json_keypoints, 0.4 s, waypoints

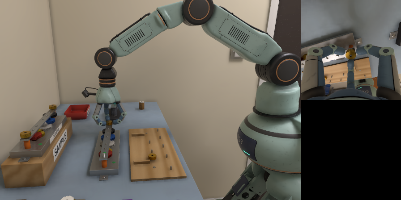R 604 -16 906, 0 0 -100, -71 -71 -1, 31, tips 0 -24 132, 21 11 132, -20 11 132. Base. Camera 507 792 1236, -7 -96 -28, -100 7 1
{"arm": {"points": [604.0, -16.9, 1026.0, 622.4, 1.8, 906.2, 586.5, -34.3, 905.9], "thumb": [0.0, -23.7, 132.2], "index": [20.5, 11.1, 132.2], "middle": [-20.4, 11.4, 132.2]}, "base": [0.0, 0.0, 0.000]}

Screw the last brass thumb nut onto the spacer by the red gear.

{"arm": {"points": [564.2, -1.1, 1081.3, 597.2, 26.6, 966.5, 579.8, -21.2, 961.3], "thumb": [0.0, -24.1, 132.3], "index": [20.6, 11.2, 132.1], "middle": [-20.2, 11.3, 132.3]}}
